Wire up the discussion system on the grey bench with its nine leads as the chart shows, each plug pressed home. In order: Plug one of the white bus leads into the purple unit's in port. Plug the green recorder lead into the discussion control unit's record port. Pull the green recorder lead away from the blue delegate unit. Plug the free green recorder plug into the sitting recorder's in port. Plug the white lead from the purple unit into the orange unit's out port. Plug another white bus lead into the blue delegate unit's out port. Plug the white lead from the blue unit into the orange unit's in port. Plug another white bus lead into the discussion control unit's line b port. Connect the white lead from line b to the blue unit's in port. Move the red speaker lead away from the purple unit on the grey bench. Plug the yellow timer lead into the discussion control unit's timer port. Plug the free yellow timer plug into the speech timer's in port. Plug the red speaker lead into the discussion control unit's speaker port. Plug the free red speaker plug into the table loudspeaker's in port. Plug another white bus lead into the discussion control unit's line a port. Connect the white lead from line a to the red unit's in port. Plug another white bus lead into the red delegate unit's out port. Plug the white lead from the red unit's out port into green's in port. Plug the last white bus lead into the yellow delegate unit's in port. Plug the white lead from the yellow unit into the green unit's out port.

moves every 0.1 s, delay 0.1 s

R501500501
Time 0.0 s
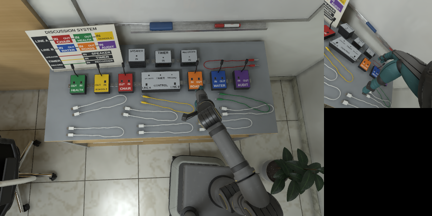C577 R537734313500600500505500600081t513490603i518589604m503590605e575683217

Rm500499500
Ri498500500m500484499
Ri496500500m500463488
Ri496500500m501453468
Ri497500500m502465463
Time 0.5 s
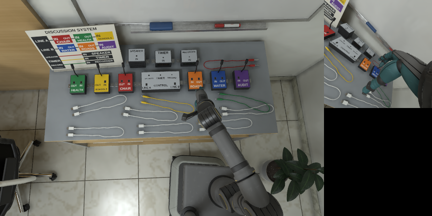C577 R537734313500600500505500600073t513490603i515589604m503561599e575683217

Rm501485473
hold
Rm500499494
hold
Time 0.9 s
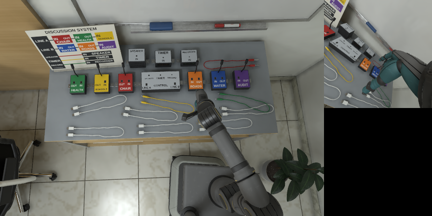C577 R537734313500600500505500600061t513490603i513589604m505537566e575683217

B502504501
B507514505
B513527509
B519540513
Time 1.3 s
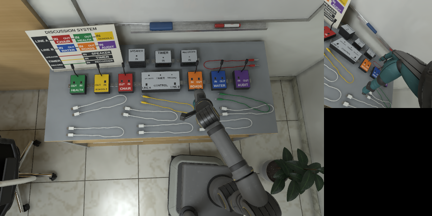C577 R534734314500600500505500600061t513489603i513589604m505536563e573683219

B523550516
B525555518
B526557519
B525554518
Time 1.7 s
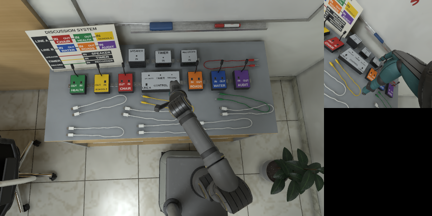C577 R508734323500600500500500600061t513489603i513589604m505536563e554683228

B522547516
B517537512
B511524508
hold
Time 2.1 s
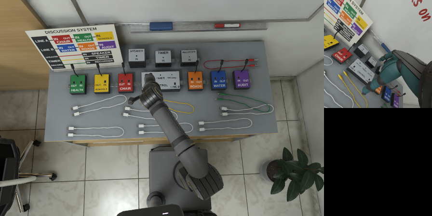C577 R485735330500600500496500600061t513489603i513589604m505536563e534683237

hold
hold
hold
hold
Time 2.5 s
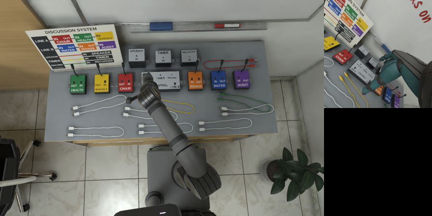C577 R485734330500600500496500600061t513489603i513589604m505536563e531683238

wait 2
R501501501
R501506501e500506500
R501514501e500514500
R501523500e500522500
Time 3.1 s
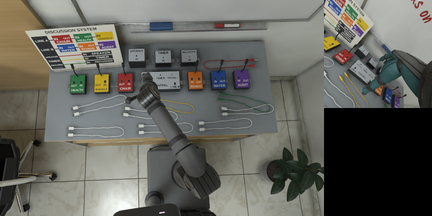C577 R484735330500600500496500600061t513489603i513589604m505536563e531684238

R500528500e500525500
R500529500e500526500
R501524501e500526500
R501516501e500521500
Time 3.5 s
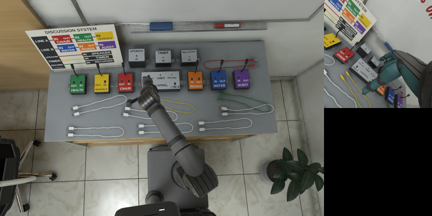C577 R484744330500600500496500600061t513489603i513589604m505536563e531692238

hold
hold
hold
hold
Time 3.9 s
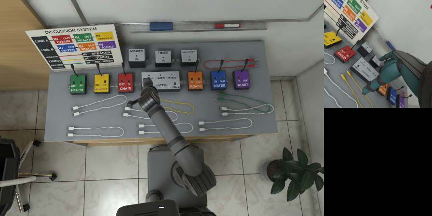C577 R484748330500600500496500600061t513489603i513589604m505536563e531697238

hold
R511502501497501499500t500503501i500497501
R523505501494502498500t500509501i500492501
R540510501488503498500t500511501i500489501
R551514501483504498500t500512500i500487500
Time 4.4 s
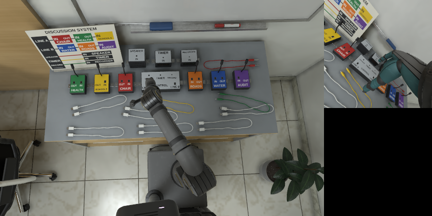C577 R489749330502600496497504600052t513495605i513583605m505536563e531697238

R559517502480504499500t500511500i500488500
R561518502480503501500t500512500i500487500
R561519502481502504500t500514500i500487500
R561520501482502506500t500512500i500490500
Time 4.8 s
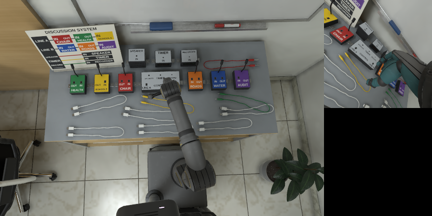C577 R508755329501596473501526596029t513510605i513567605m505536563e532697241

R561521501484502508500i500495500
R561523501485502510500t500500499i500496500
R561523501488501512500t501512497i502484496m500500498
R561524500490501514500t499500500i500499500m500501500
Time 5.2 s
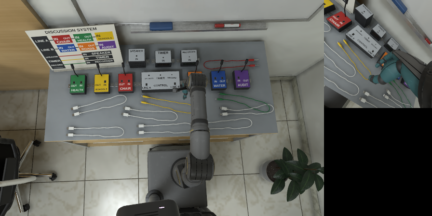C577 R529762329491589455499545589017t513518604i513558605m505536563e532697248

R561525499493501516500t501511498i501491498m500500499
R561526499495502517500t499497501i498507501m500500501
R560527499498502518500t500497501
R560528499501502518500i499507501
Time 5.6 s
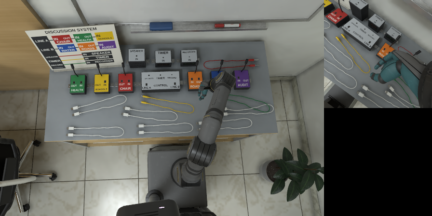C577 R550771329474581448491552585008t513524604i513553604m505536562e534701260

R559529498504503518500
R559529497506504518500
R558530497510504517500
R557532497512505516500
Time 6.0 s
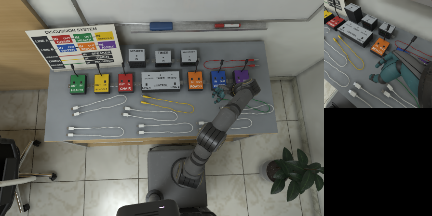C577 R570780329455575452483546587014t513520605i513558605m505536563e545708273

R556534496515506515500
R554535496517507514500
R552537495520509512500
R548539495521510510500
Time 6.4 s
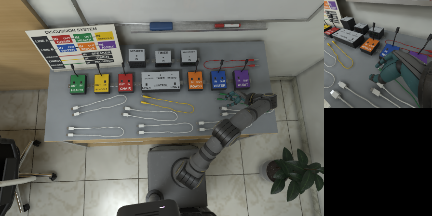C577 R589792328438572469483526595014t513520605i513558605m505536563e562720279

R538537496520510507500
R526533497516508504500
R513524499510505502500
R505516500505503500500
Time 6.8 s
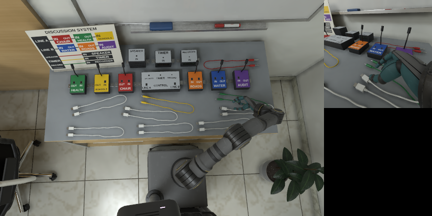C577 R601804327430571492492503600014t513520605i513558605m505536563e576733277

hold
hold
hold
R500500500500500500500
hold
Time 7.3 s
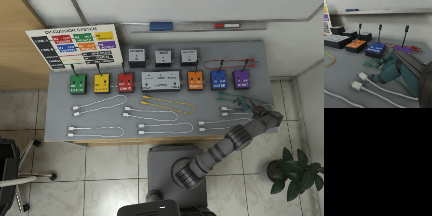C577 R602807328430571495494500600014t513520605i513558605m505536563e578735276

R499501500
R493504500
R487509500500499500500e494498505
R483517499500498500500
R482523499
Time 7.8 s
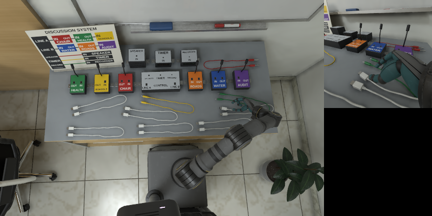C577 R600809327429571495493500600014t513520605i513558605m505536563e578735276

R487524499
R492521500
R497514500
R499509501
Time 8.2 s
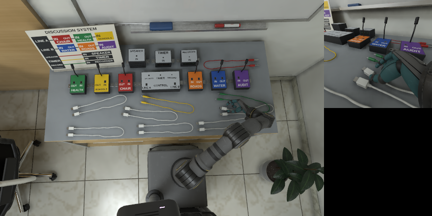C577 R595816327429571494492500600014t513520605i513558605m505536563e577737278

R501504504
R502502509
R502501513
R502501514t498501500
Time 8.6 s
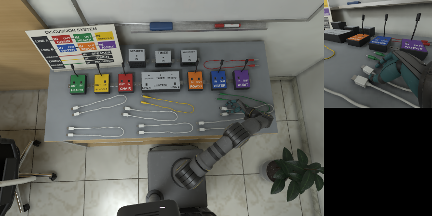C577 R595819328429571494492500600015t514520605i513558605m505536563e578739279

hold
R501500505i499501501
R500495502
R502489501t497502499
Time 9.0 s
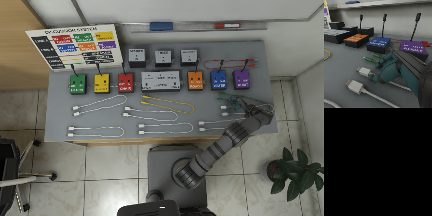C577 R596819331429571494492500600015t514519605i513557605m505536563e578741280

R507480499500500502500
R513474496500500503500t500500499
R517477494500500504500t501499500
R517483495500500504500
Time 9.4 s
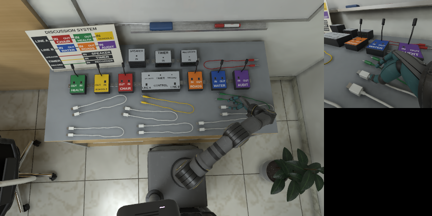C577 R598813331428570494492500600014t512521604i513559606m505536563e578739279

R513493496
R508499498
hold
hold
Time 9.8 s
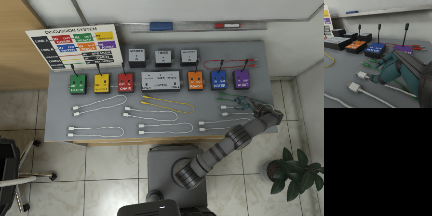C577 R603809330426567494492500600015t513520604i513559606m505536563e581741277

hold
R494505499500501500500
R487510498500503500500
R479516497500504500500
